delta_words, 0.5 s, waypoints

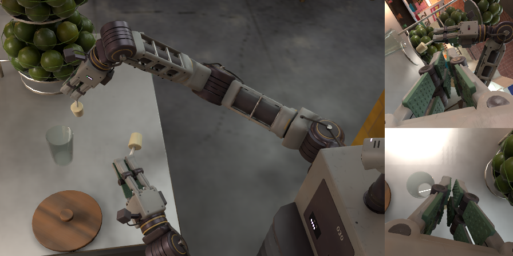R -210 958 896, -53 84 9, 17 1 99, 6. L -55 981 681, -48 -21 85, 28 -96 -7, 6. Camera 1190, 8 77 64, 99 -11 0

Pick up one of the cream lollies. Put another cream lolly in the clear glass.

R left 13 down 4 near 52 tipaway 0 close 6 L left 22 up 17 near 13 tipaway 20 ccw 3 tipright 5 close 6
